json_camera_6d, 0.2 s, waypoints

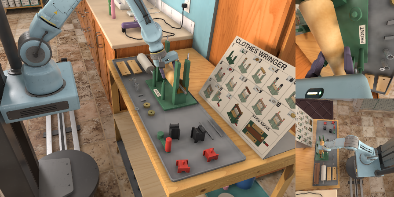R 75 -104 1077, 30 83 46, -91 39 -11, 49. Base. Camera 644, 1 -81 -58
{"arm": {"position": [0.075, -0.104, 1.077], "rotation": [0.271, 0.392, -0.879, -0.914, 0.390, -0.109], "gripper": 0.049}, "base": [0.000, 0.000, 0.000]}

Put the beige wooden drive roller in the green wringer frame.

{"arm": {"position": [0.075, -0.104, 1.077], "rotation": [0.271, 0.392, -0.879, -0.914, 0.390, -0.108], "gripper": 0.060}, "base": [0.000, 0.000, 0.000]}
